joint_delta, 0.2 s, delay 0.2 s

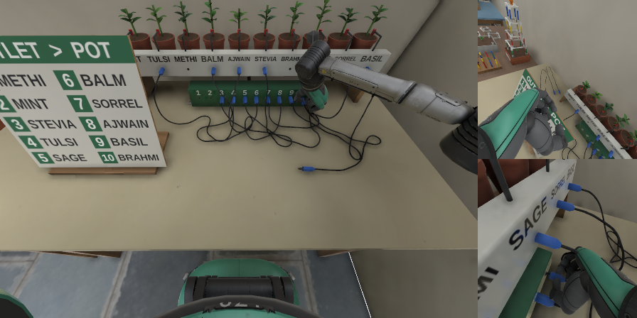R joints 91 35 -85 77 -129 88 -36, 682 -231 32, 42 23 -88, -1 -97 -26, 1, tips 17 35 107, 18 57 109, 7 45 63, -10 43 56, -22 42 51. L joints 128 73 -65 118 -99 103 -53, 478 285 414, 59 -48 -65, -40 -87 28, 14, tips 17 -26 106, 17 -68 108, 6 -43 74, -10 -40 66, -21 -39 59. Torso joints 177. Base. Head 0 43. Camera 171 0 409, 57 0 -82, 0 -100 0

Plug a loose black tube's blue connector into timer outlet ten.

R502483500473499493491499t503523485i505478484m500500500r500500500l501500501 L499500499499499499499501t500500500i500500500m500500499r500500500l500500500 B500500500
